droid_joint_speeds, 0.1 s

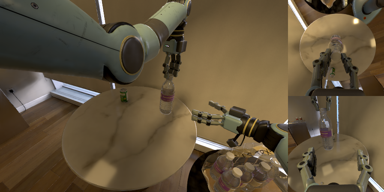R joints 22 -3 61 -100 59 88, 597 -20 1040, 47 86 -18, 88 -48 0, 104. L joints 57 -11 53 -6 -111 -108, 625 135 1150, -1 -1 -100, -91 42 0, 30. Torso joints 651. Head 25 33. Camera 152 37 1351, 76 35 -55, 42 -91 0

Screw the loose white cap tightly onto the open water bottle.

[0.00, 0.00, 0.00, 0.00, 0.00, 0.00, 0.00, -0.44, 0.33, 0.50, 0.18, -0.01, -0.08, 0.81, 0.000, 0.00, 0.00]
